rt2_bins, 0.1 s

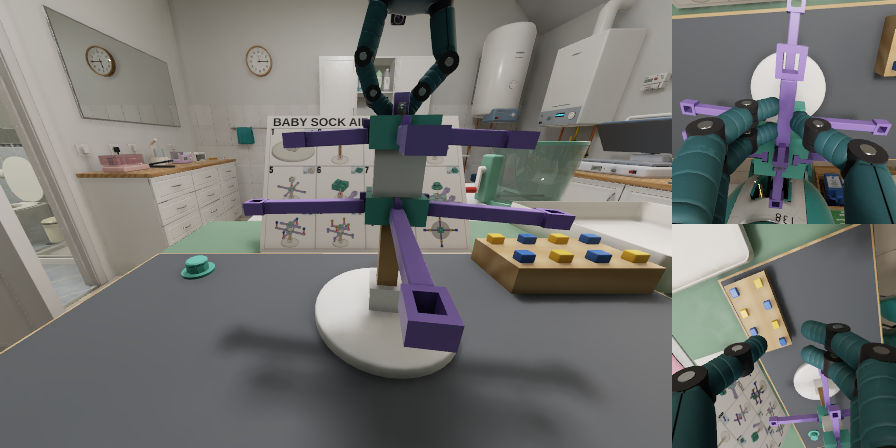R 434 -384 312, 0 -1 -100, -96 29 0, 27, tips 0 -23 145, 12 22 147, -12 22 146. L 479 -67 249, -2 6 -100, -10 -99 -6, 6, tips 0 13 145, 12 -10 147, -12 -11 146. Base. Head 0 20. Camera 201 0 211, 94 0 -34, 0 -100 0

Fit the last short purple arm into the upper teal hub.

0 128 128 128 128 128 128 200 128 128 128 128 128 128 128 128 128 128 128 127 128 128 128 255 128 128 128 128 128 128 128 128 128 128 128 128 128 128
